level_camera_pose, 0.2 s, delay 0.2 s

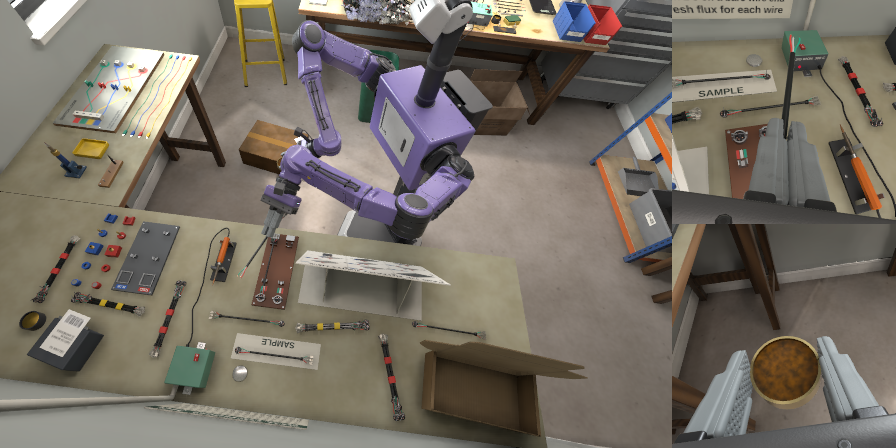R -145 946 777, -82 57 3, 3 0 100, 52. L -146 789 397, -37 56 -74, -89 0 45, 5. Base. Camera 1057, 5 88 47, 100 -6 0
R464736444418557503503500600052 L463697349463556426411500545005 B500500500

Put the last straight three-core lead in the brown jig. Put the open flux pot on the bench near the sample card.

R464736444418557503503500600042 L462727352482556419402500522000
